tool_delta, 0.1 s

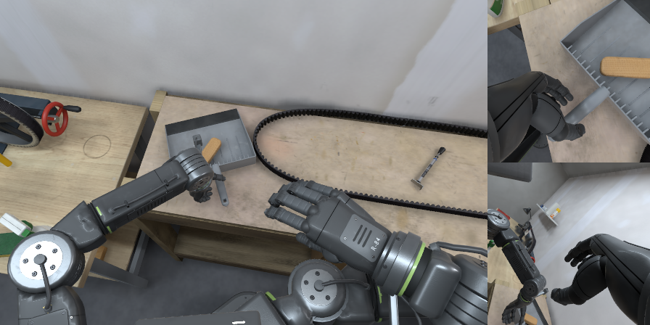R 56 389 111, -48 79 38, -67 -61 43, 47, tips 13 9 104, 18 69 106, 4 69 105, -11 70 102, -23 71 92. L -80 771 335, 59 75 30, 76 -64 10, 40, tips 12 -13 104, 18 -65 105, 3 -66 105, -10 -66 102, -23 -68 92. Camera 1755, 0 89 46, 100 0 0

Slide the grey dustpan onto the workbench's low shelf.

R500500500500500500500t500501500i500500500m500499500r500500500l500500500 L500500501500500500497t500497500i500501500m500500500r500502500l500502500
